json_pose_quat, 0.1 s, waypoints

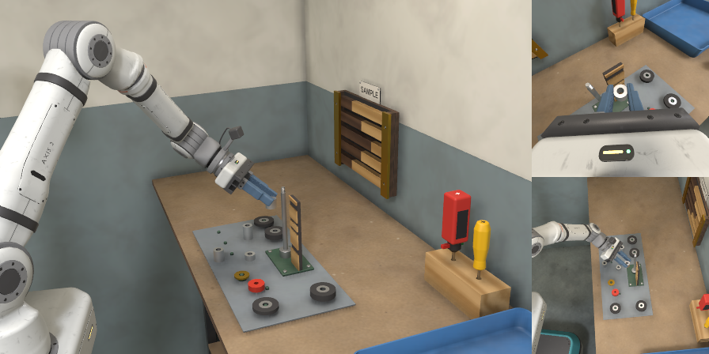R 549 377 1013, 75 -29 -59, -36 -93 0, 23. Base. Camera 424 -828 1520, 9 93 -35, 99 -12 -5
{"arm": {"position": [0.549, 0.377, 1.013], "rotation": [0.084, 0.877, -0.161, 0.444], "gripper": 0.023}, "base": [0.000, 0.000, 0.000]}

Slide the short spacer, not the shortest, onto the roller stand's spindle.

{"arm": {"position": [0.542, 0.429, 1.045], "rotation": [0.076, 0.879, -0.149, 0.447], "gripper": 0.000}}
